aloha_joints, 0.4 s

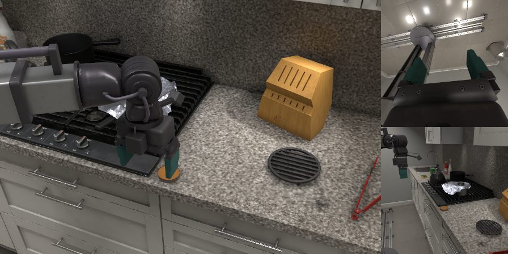R joints 58 63 63 0 -90 -58, 326 -447 330, 0 0 -100, 0 -100 0, 88. Torso joints 961. Base. Camera -204 -762 871, 74 31 -60, 38 -92 -1
[1.017, 0.063, 0.063, -0.003, -1.571, -1.016, 0.94, 0.961, 0.000, 0.000, 0.000]

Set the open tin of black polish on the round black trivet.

[0.824, 0.070, 0.070, 0.000, -1.571, -0.824, 0.94, 0.961, 0.000, 0.000, 0.000]
